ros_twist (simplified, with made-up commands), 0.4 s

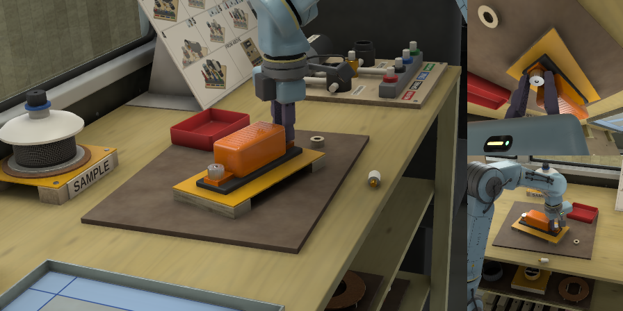R 503 -186 929, 1 -1 -100, -74 68 -1, 25. Camera 97 807 1331, 42 -83 -38, -90 -43 -6

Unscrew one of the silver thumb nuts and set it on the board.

twist: {linear: {x: -0.003, y: -0.020, z: 0.001}, angular: {x: -0.01, y: 0.01, z: 1.85}}
gripper: {position: 0.018}
